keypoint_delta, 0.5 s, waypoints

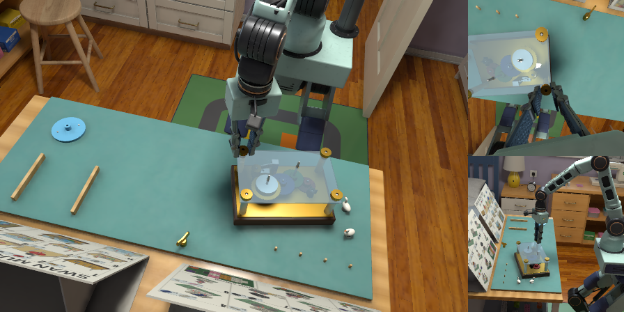R 79 640 527, 0 100 0, -97 0 -24, 24. Base. Camera 772, 7 79 61, 100 -9 0

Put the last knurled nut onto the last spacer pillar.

R499501501470500475531500528 B500500500
